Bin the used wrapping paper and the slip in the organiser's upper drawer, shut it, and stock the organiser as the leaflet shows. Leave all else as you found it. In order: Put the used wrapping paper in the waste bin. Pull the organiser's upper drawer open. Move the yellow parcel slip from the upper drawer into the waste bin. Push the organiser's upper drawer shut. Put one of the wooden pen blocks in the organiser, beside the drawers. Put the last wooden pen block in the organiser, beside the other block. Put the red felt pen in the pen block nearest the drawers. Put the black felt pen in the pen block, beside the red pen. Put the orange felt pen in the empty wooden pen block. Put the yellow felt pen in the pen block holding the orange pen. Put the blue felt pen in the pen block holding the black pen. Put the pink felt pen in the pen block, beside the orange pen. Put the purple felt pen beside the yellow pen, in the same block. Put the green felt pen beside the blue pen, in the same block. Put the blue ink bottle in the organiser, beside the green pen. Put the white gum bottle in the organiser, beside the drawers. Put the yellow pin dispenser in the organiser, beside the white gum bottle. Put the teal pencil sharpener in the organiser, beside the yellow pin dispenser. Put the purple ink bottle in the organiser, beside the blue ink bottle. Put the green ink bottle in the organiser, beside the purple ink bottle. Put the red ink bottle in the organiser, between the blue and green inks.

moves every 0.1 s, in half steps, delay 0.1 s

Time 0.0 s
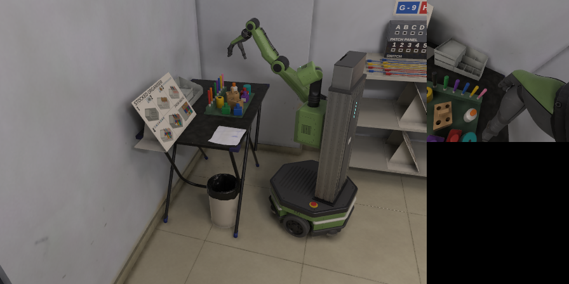C532 R526666763500600500418500558096t515488623i521606624m504606625r487607622e589674734

hold
R500498500
R500492500e500492500
R500484500e499486502
R500476500e499478502
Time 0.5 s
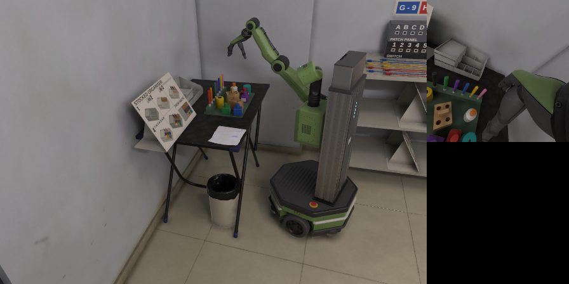C532 R526665763500600500418500558096t515488623i521606624m504606625r487607622e589673734

R500470500e500470500
R500462500e501460498
R498454499e506448495
R498448499e511438491
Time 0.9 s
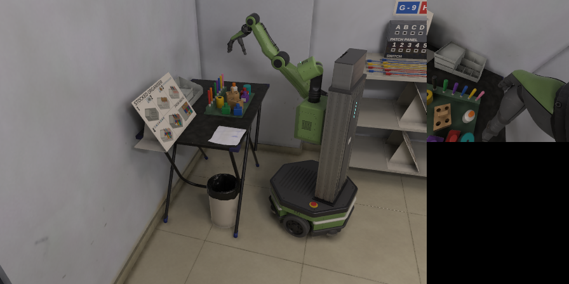C532 R526658764500600500418500558096t515488623i521606624m504606625r487607622e589667734

R498442499e519432487
R500446500e511440491
R500448500e504450498
R499452502e501452498
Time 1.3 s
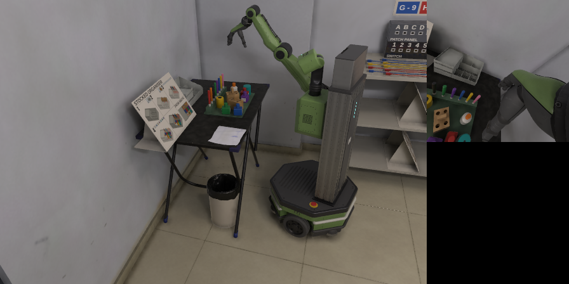C532 R526646763500600501418499558096t515488623i521606624m504606625r487607622e592654732

R499452502e500454500
R500452500e499456502
R497450500e502452497
R497450500e504450498
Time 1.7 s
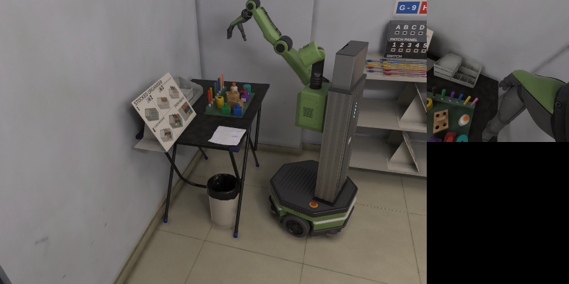C532 R526637763500600501418499558096t515488623i521606624m504606625r487607622e592644733

R498450499e502452497
R498454499e496458502
R497454500e499458502
R499452502e500454500
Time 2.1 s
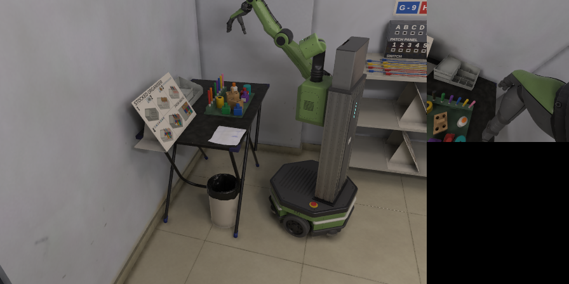C532 R526627763500600501418499558096t515488623i521606624m504606625r487607622e592634732

R500450500e503452500
R500450500e503452500
R500452500e501452498
R500452500e500454500
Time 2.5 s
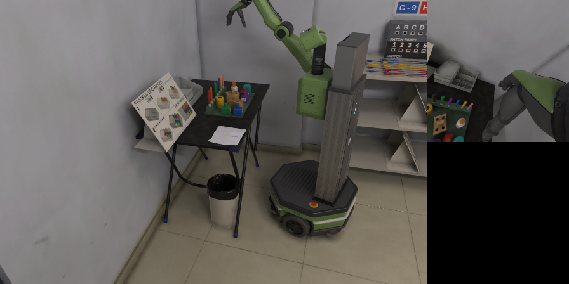C532 R526617763500600501419499558096t515488623i521606624m504606625r487607622e592624732

R500452500e500454500
R497454500e499456502
R497452500e501452498
R498450499e504450498
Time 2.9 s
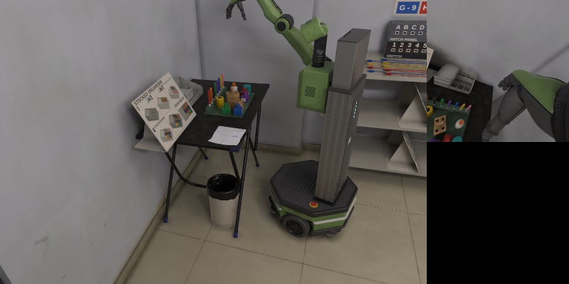C532 R526607763500600501418500558096t515488623i521606624m504606625r487607622e591614733

R500448500e504450498
R500450500e500454500
R499452502e500454500
R499454502e500456500
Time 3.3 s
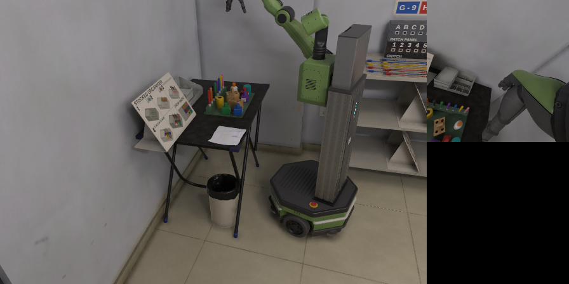C532 R526596763500600501418499558096t515488623i521606624m504606625r487607622e592604732

R500452500e500456500
R498452499e499456502
R498456499e492464504
R498464499e481480513
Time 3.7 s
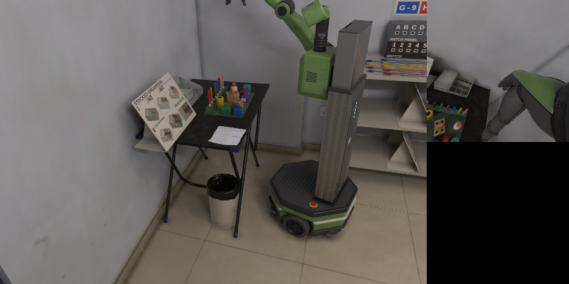C532 R526587763500600501418499558096t515488623i521606624m504606625r487607622e591594733

R499472502e484486513
R499480502e494486505
R503488500e500488500
R501494498e501494498
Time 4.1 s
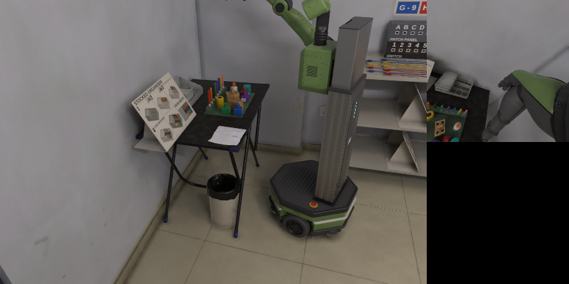C532 R526581764500600500418500558096t515488623i521606624m504606625r487607622e589590735

Re501498498
R500500500
hold
hold
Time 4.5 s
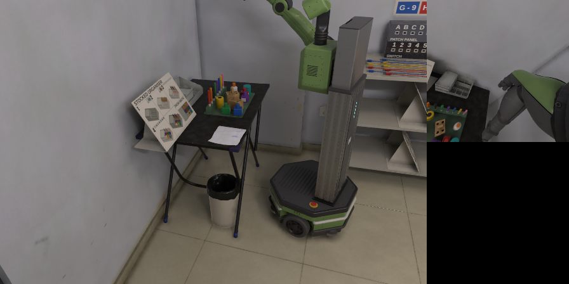C532 R526581763500600500418500557096t515488623i521606624m504606625r487607622e589590735

B500500501
B500500505
B500500514
B500500524
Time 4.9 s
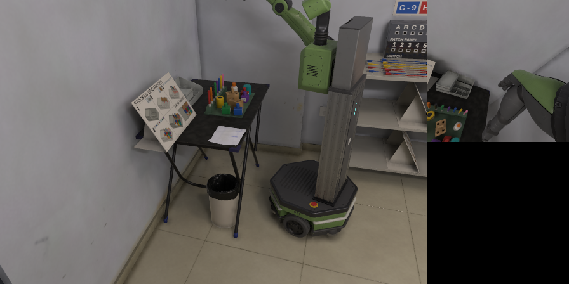C532 R525581763500600500418500557096t515488623i521606624m504606625r487607622e588590735

R497500498 B500500534
B500500543
R498498496 B500500552
B500500559
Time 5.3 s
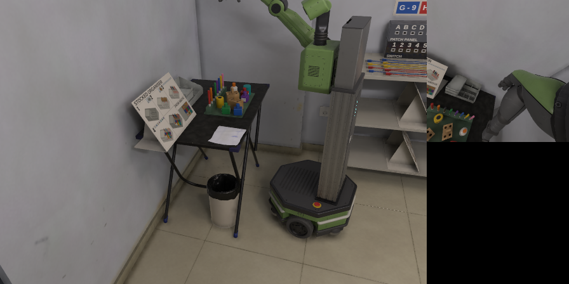C532 R515581750500600500412500548096t515488623i521606624m504606625r487607622e582590730

B500500565
B500500571
R501500498 B500500576
B500500579
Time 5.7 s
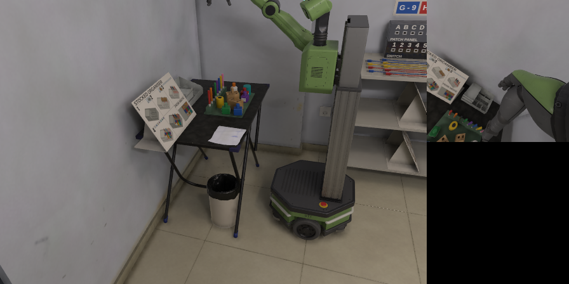C532 R500581725500600500405500530096t515488623i521606624m504606625r487607622e570589718

R500500497 B500500582
B500500584
B500500585
B500500584
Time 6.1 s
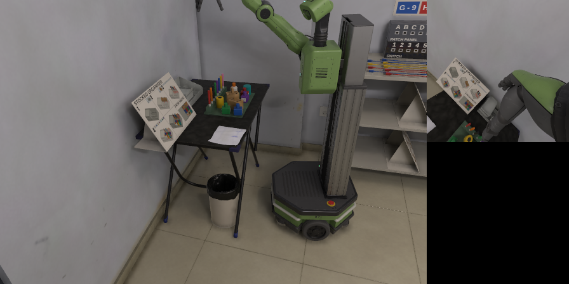C532 R489581690500600500400500506096t515488623i521606624m504606625r487607622e559589701

B500500581
B500500578
B500500574
B500500569
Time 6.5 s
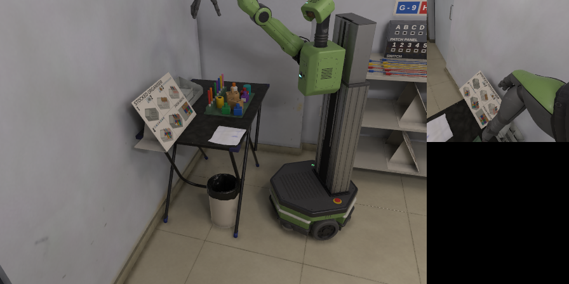C532 R487581655500600500402500483096t515488623i521606624m504606625r487607622e552589682

B500500563
R500500503 B500500556
B500500547
B500500539
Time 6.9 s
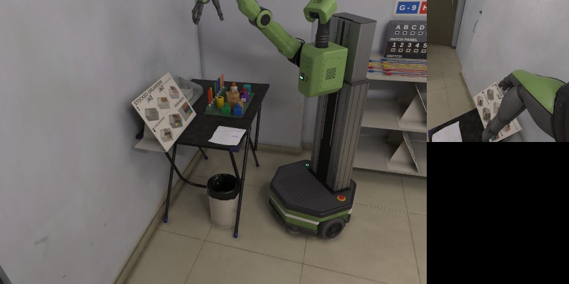C532 R491581629500600500406500465096t515488623i521606624m504606625r487607622e550589665

R499500502 B500500530
B500500520
R500500503 B500500510
R499498504
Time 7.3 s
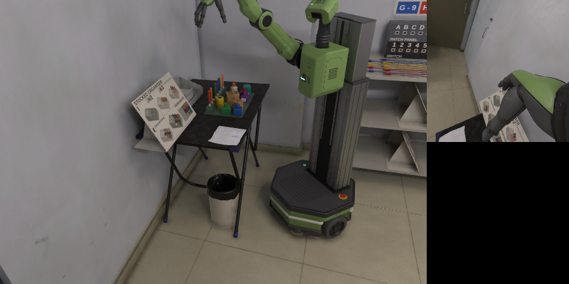C532 R494581617500600500409500458096t515488623i521606624m504606625r487607622e550589658

hold
hold
hold
R498502499t500501500i500499500m500499500r500499500
R486518495500498500500t500505501i500495501m500495500r500495500
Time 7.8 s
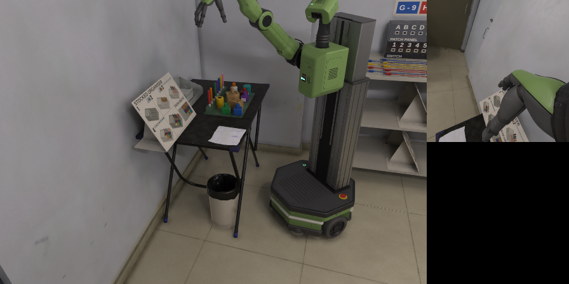C532 R494581617500600500409500458096t515488623i521606624m504606625r487607622e550589657

R474536489i500494501
R457560482496496502500t500504501m500495500r500495500
R446578476493494507500t500507501i500496500m500499500
R446594479491494509500t500501500i500501500m500498500
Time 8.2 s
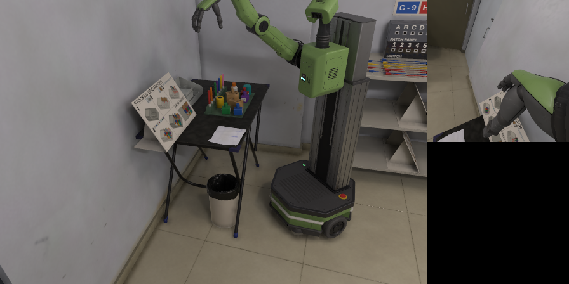C532 R489587615499600499410499456092t515493624i521599625m504601625r488601622e544597655

R452600485491494509500i500501500m500499500
R463606491491496509500
R472608498493496507500
R483612503495496507500
